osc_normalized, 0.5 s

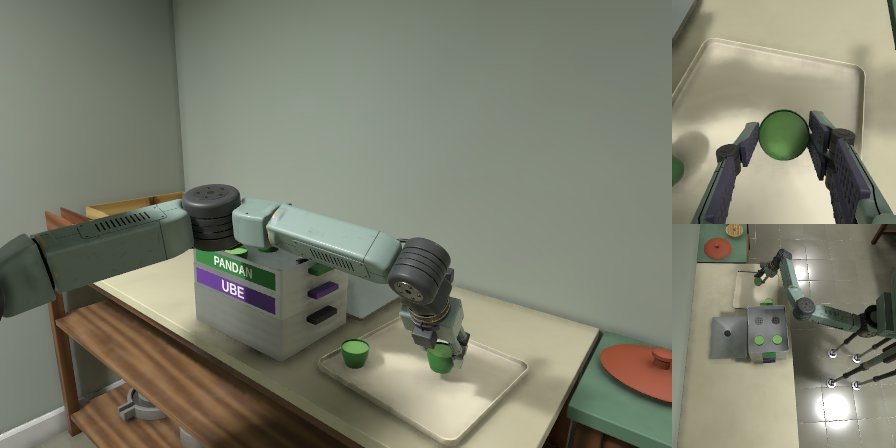R 866 -290 69, 58 20 -79, 32 -95 0, 52. Base. Camera 265 -701 485, 63 73 -27, 77 -64 2

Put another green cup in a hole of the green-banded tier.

[-0.203, 0.394, 0.539, 0.000, 0.000, 0.000, 0.19, 0.000, 0.000, 0.000]
